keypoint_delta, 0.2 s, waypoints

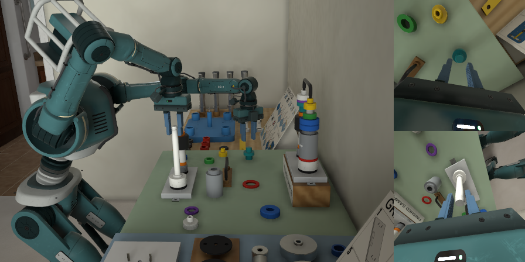R -90 381 1248, 1 100 1, -95 0 31, 28. L 181 503 1523, 0 100 0, 91 0 42, 34. Base. Camera 596, -1 29 96, 100 5 0

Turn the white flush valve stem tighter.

R501499501500500516496500484 L501509499500500500500500500 B501499500
